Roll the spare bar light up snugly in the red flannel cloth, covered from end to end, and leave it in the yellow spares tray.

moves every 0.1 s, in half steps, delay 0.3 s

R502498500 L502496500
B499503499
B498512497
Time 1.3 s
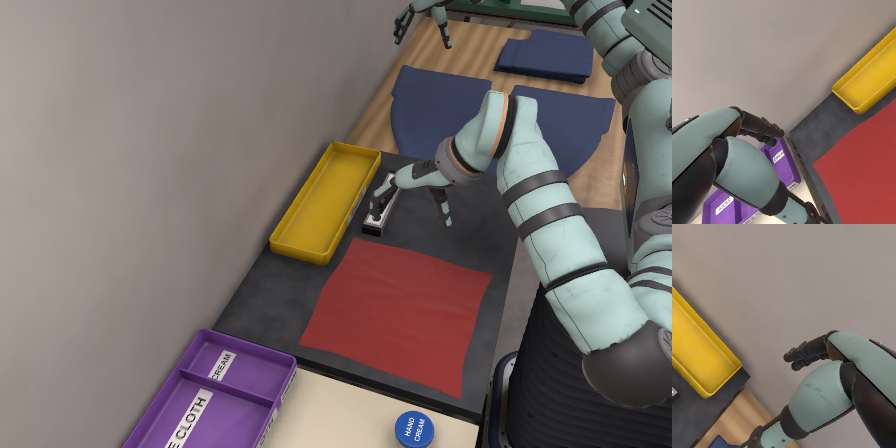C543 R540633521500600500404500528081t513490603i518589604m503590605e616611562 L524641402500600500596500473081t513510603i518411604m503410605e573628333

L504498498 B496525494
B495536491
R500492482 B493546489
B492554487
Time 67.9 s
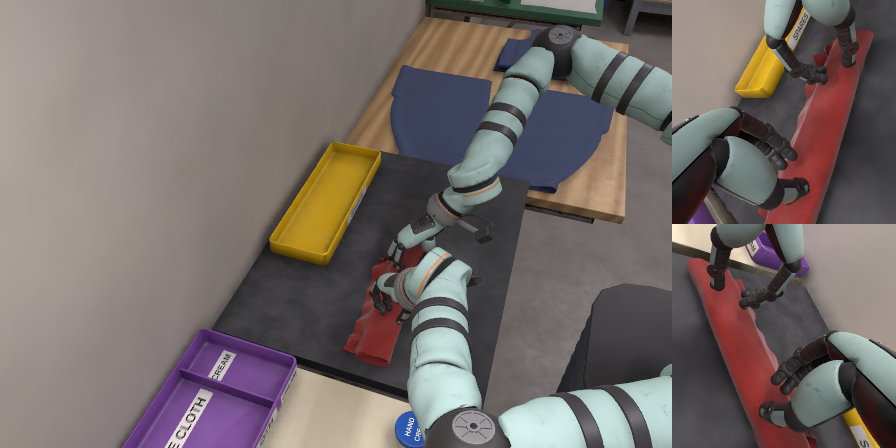C543 R530697428500600500401500485018t512524604i518555605m504554605e595621486 L520697402500600500563500422019t513476604i518445606m504445605e530636311

R500496498500504500500t500497500i500503500m500503500 L502492496
R497496494500508500500t500491500i500508500m500509500 L499486492
R497496492500510500500t500486500i500513500m500514500 L499484488500498500500
R495496492500510500500t500483500i500517500m500516500 L496482484
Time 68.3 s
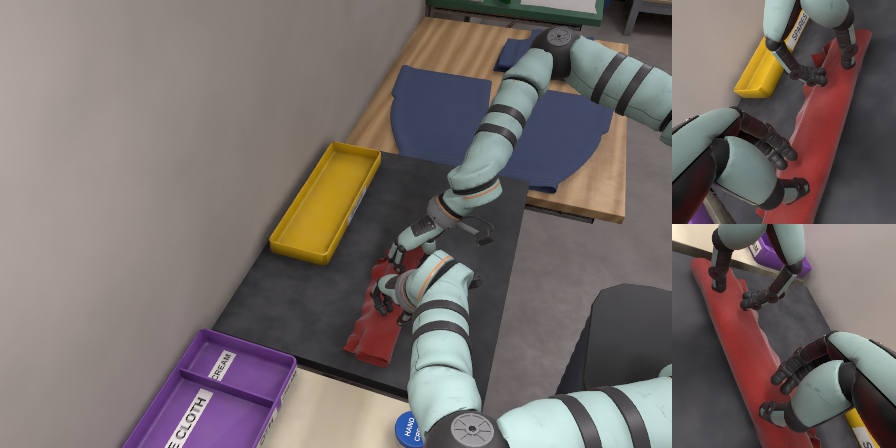C543 R530697428500600500401500485018t512524604i518555605m503555605e595622486 L520697402500600500562500422019t513476604i518445606m504445605e530636311

R495496492500510500500t500482500i500518500m500517500 L494480483500498500500
R495496490500510502500t500483500i500516500m500516500 L494478481500496500500
R497496492500510502500 L492476479
R497496492500510500500 L490476479498498502500
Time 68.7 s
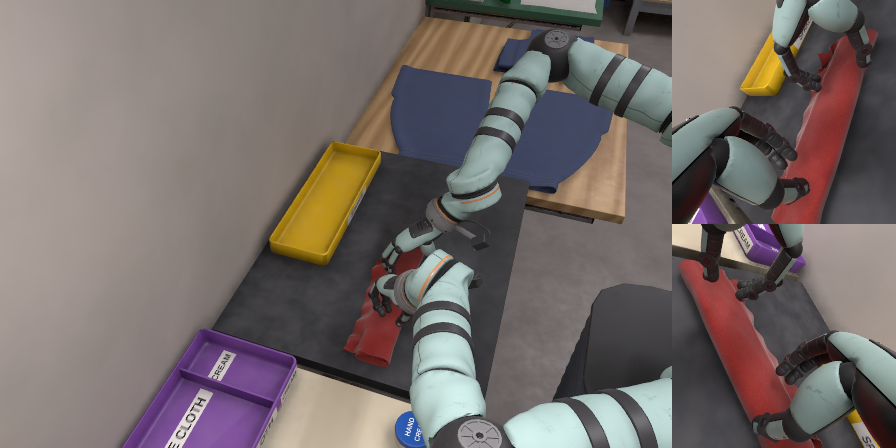C543 R529697427501600500400501492049t512509605i518571605m503570605e593622484 L519694399500600500563500423019t513476604i518445606m504445605e530634308

R495496492500508500500 L488478479498496500500
R495496492500508500500 L486478477500496500500
R495496492500510500500 L486478477500496500500e508480481
R497496492500510500500 L486480477500494500500
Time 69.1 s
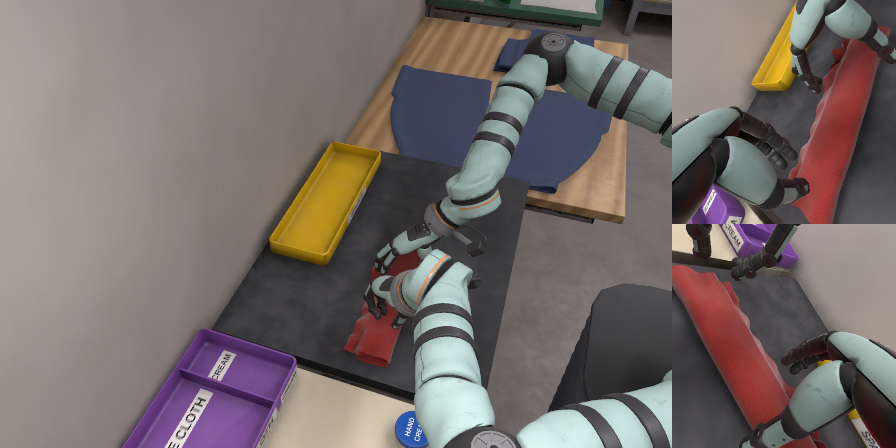C543 R528697425500600500400500499076t512495605i518583605m503583605e591622481 L517690395500600500565500424019t513476604i518445606m504445605e532631304

R497496492500510502500 L483480476
R495498494500510502500 L481480476500496500500
R495496492500510500500 L481478476500494500500
R497496492500510500500 L483480476
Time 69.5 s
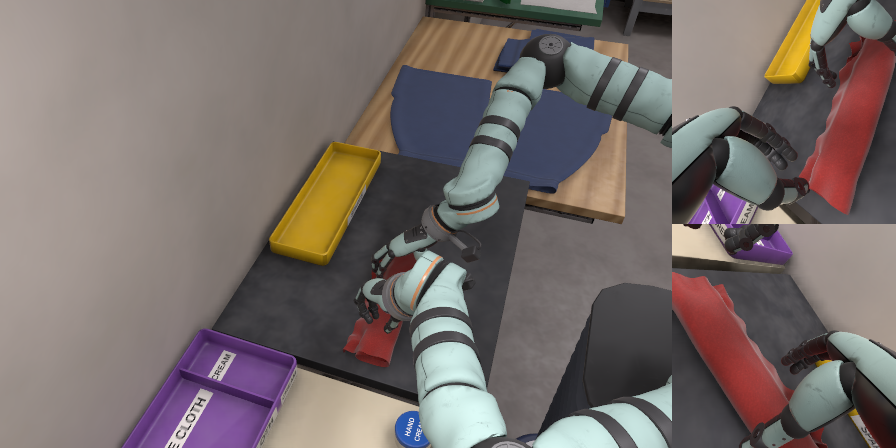C543 R526697423500600500400500507076t512495605i518584605m503584605e589622478 L513686389500600500568500427019t513476604i518445606m504445605e533627300

R497496492500508500500 L483480476498496500500
R495496492500508500500 L484480478498494500500
R495496492500510500500 L484478478500494500500
R497498492500510500500 L484480478500496502500
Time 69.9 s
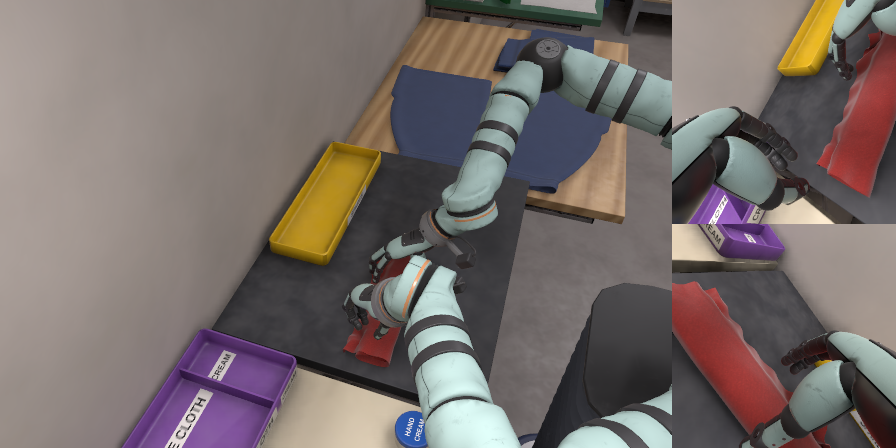C543 R525697421500600500401500514076t512495605i518584605m503584605e586622475 L509682384500600500570500428019t513476604i518445606m504445605e536624295

R495496492500510502500 L484482478500496502500
R495496492500510502500 L486482481500496500500
R497496492500508500500 L488484485
R497496494500508500500 L491486487500498500500
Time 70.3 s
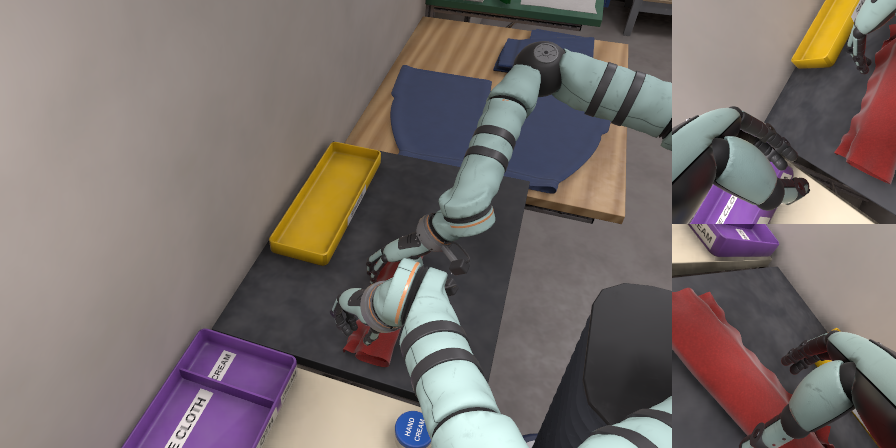C543 R523697419500600500402500522076t512495605i518584605m503584605e584622472 L504678378500600500573500431019t513476604i518445606m504445605e538622291

R495496494500510500500 L495488490
R495498494500510500500 L497490492498498500500
R500498496 L500494496
hold
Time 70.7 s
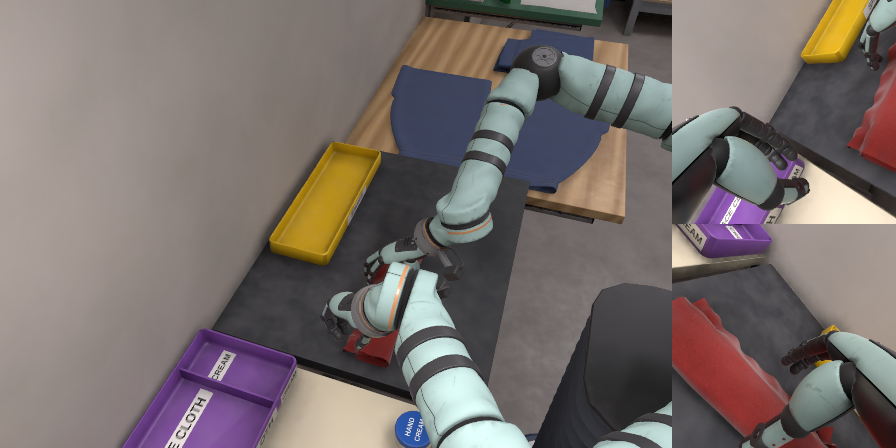C543 R522696418500600500404500529076t512495605i518584605m503584605e583622469 L501675375500600500574500433019t513476604i518445606m504445605e540621288

hold
hold
hold
R502508500
R500518500502500502500
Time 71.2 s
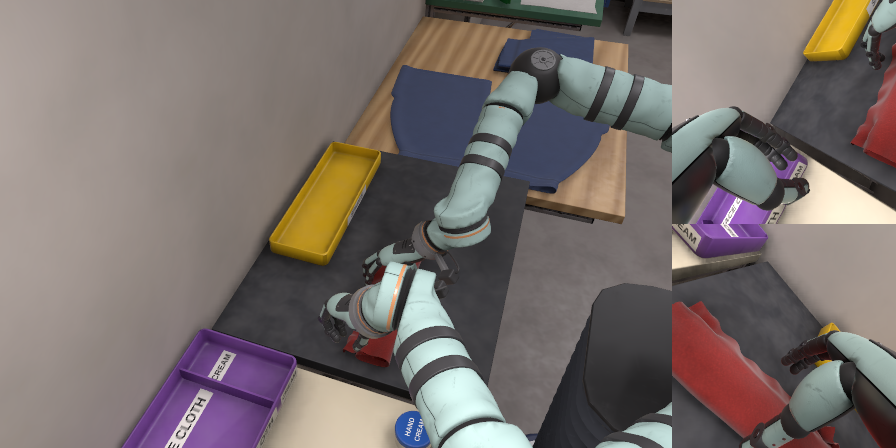C543 R521696417500600500405500532076t512495605i518584605m503584605e582622467 L500675374500600499575499434019t513476604i518445606m504445605e540620288

R502526502
R502528502
R502526502
R504524502
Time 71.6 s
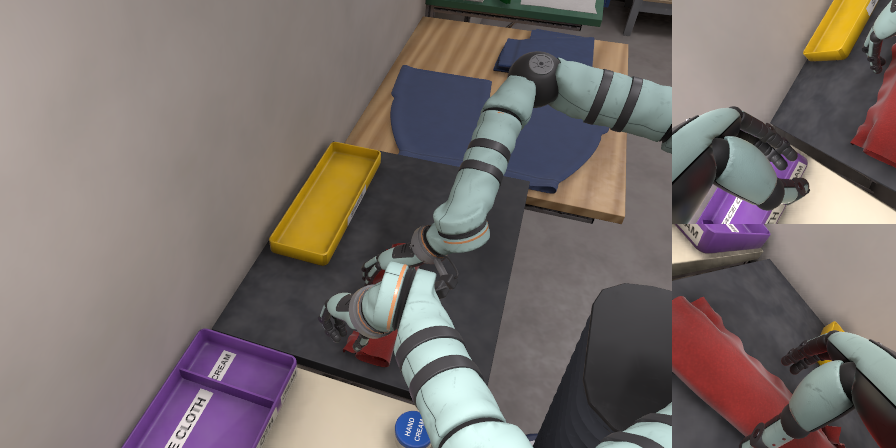C543 R521700417500600501405499532076t512495605i518584605m503584605e581623466 L500675374500600499575499434019t513476604i518445606m504445605e540620288

R504512502
hold
R502498500
hold
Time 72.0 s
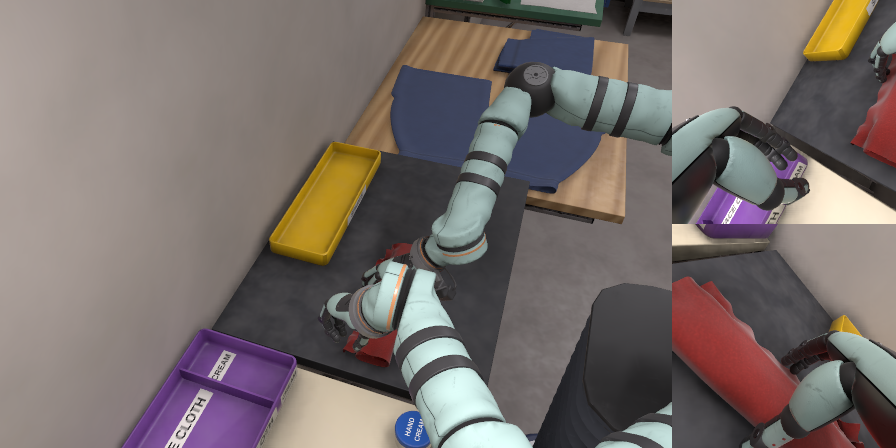C543 R521706417500600501405499532076t512495605i518584605m503584605e580628465 L500675374500600499575499434019t513476604i518445606m504445605e540620288

Rt500502500i500497500m500497500
Rt500508500i500492500m500492500
Rt500511500i500488500m500488500
Rt500510500i500489500m500488500
Rt500509500i500489500m500488500
Rt500510500i500488500m500488500
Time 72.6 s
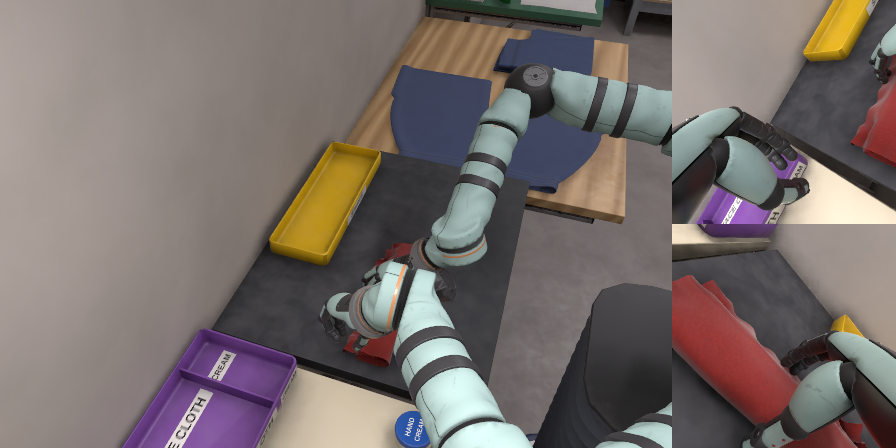C543 R521706417500600501405499532070t512498605i518580605m503580605e580628465 L500675374500600499575499434019t513476604i518445606m504445605e540620288

Rt500509500i500488500m500488500
Rt500509500i500494500m500495500
Rt500498499i500493499
Rt501508498i500492498m500496498
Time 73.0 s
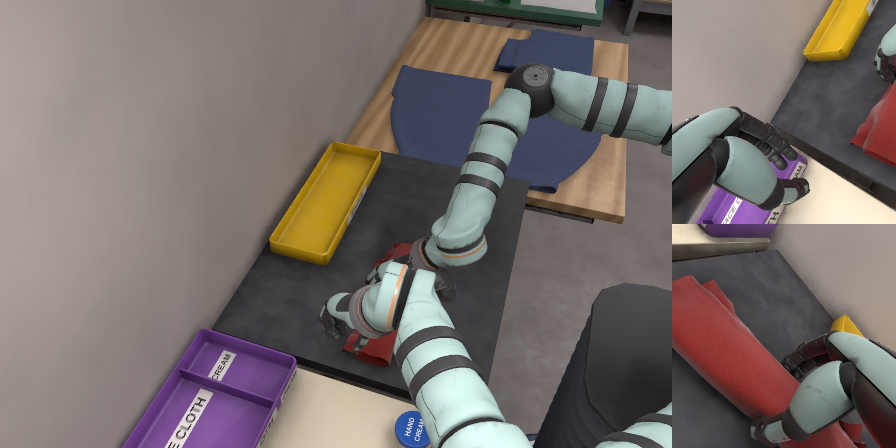C543 R521706417499600501405499532043t512510605i518565606m503565605e580628465 L500675374500600499575499434019t513476604i518445606m504445605e540620288

Rt502519496i499486496m500492497
Rt502530493i499481494m500490496
Rm500490497
hold
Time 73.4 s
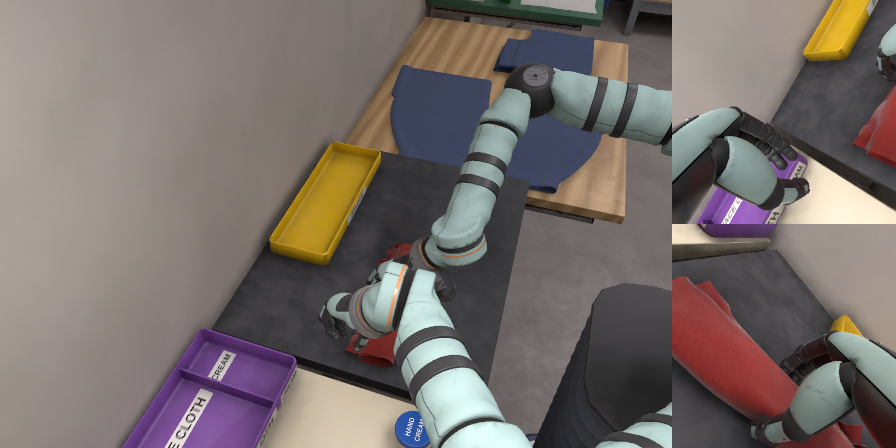C543 R521706417500600501405499532041t512508605i518561606m503561605e580628465 L500675374500600499575499434019t513476604i518445606m504445605e540620288

Ri499480494m501489497
Rt503530493
Ri500479494m501488497
Rt503531493i500479494
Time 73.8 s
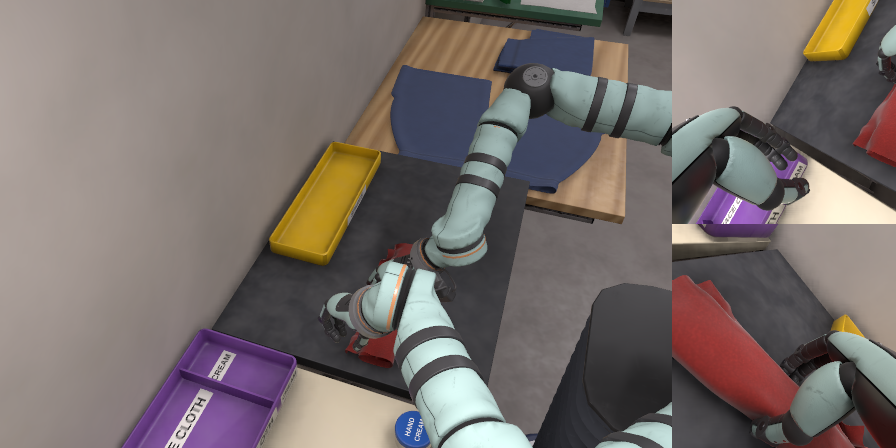C543 R521706417500600501405499532039t512509604i518561605m503561605e580628465 L500675374500600499575499434019t513476604i518445606m504445605e540620288

R500482502
R498460504t502532493i499478493m500487496
R495442511
R494436519
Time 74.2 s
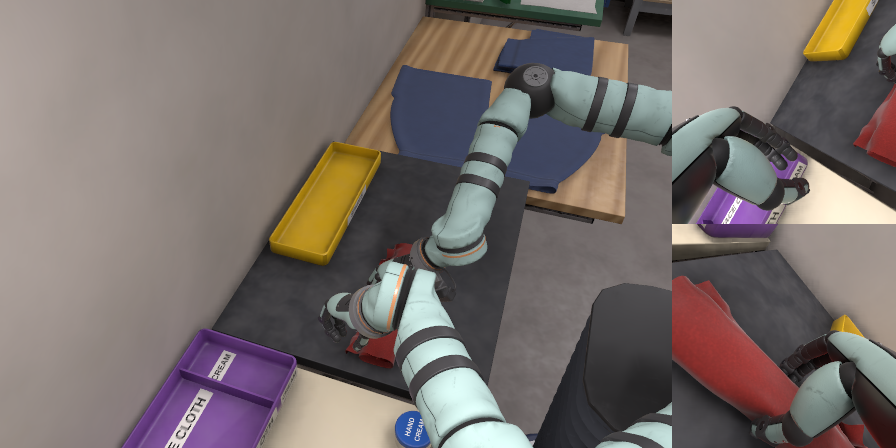C543 R521706417500600501405499532039t512509604i518560606m504561606e580628465 L500675374500600499575499434019t513476604i518445606m504445605e540620288

R496444541
R499460568500502500500t503533492
R501476586
R504490596498502500500
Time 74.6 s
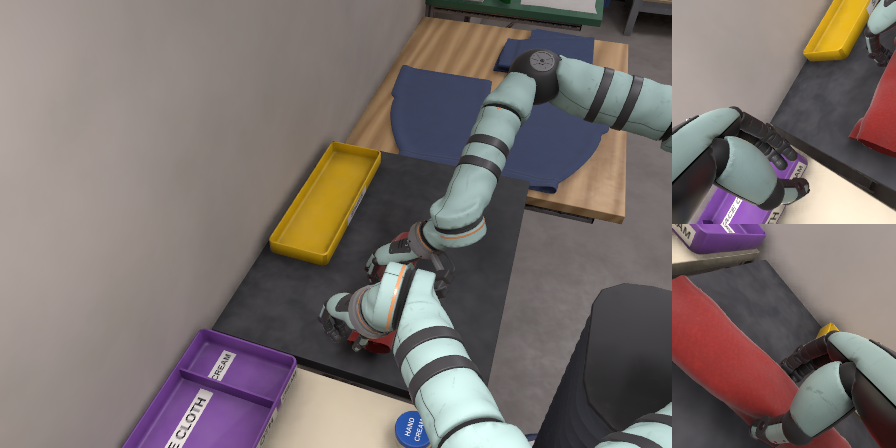C543 R519696419500600501405499532040t512508604i518560606m504560606e582621467 L500675374500600499575499434019t513476604i518445606m504445605e540620288

R504496600
R504498600500502500500
R504498598
R504498600500502500500
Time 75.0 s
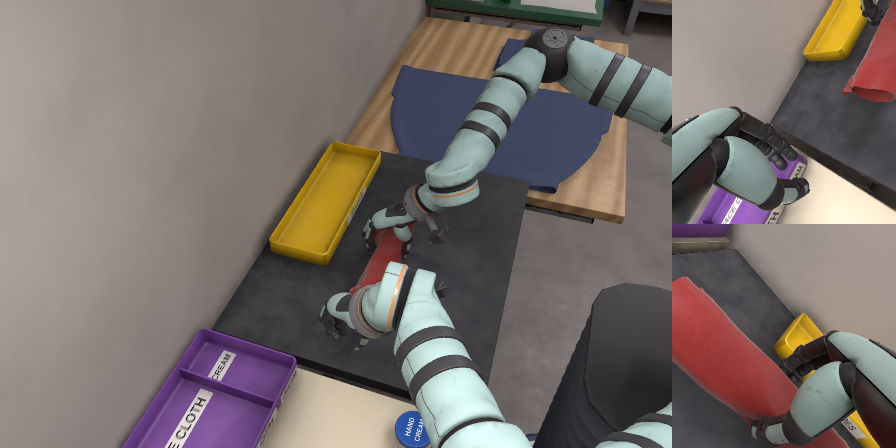C543 R519691436500600500406500533039t512508604i518560606m504560606e590618479 L500675374500600499575499433019t513476604i518445606m504445605e540620288

R504500600
R504498598500502500500
R505498584
R505496564
